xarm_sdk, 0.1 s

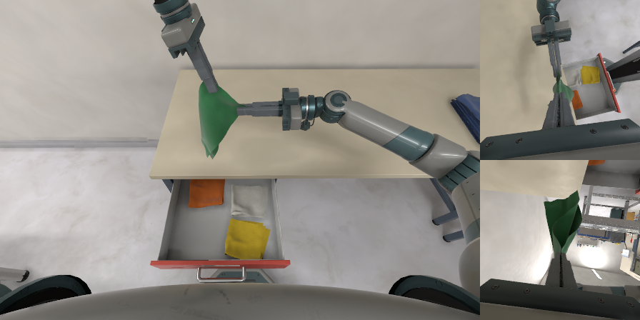R 586 -5 1112, 9 99 -11, -100 10 0, 3. L 593 72 1186, -3 -31 -95, -100 10 0, 3. Base. Head 0 55. Camera 129 -1 1510, 57 0 -82, 0 -100 0
right.set_servo_cartesian([585.9, -5.1, 1112.0, -179.1, 83.4, -94.6])
right.set_gripper_position(19)
left.set_servo_cartesian([592.6, 72.3, 1186.2, -179.9, -17.9, -95.5])
left.set_gripper_position(19)
base.move(0.0, 0.0, 0.0)
head.move(0.0, 55.0)

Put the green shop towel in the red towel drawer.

right.set_servo_cartesian([571.2, 3.6, 1121.9, -178.9, 75.2, -93.3])
right.set_gripper_position(0)
left.set_servo_cartesian([576.2, 88.8, 1182.2, -179.6, -24.4, -94.3])
left.set_gripper_position(1)
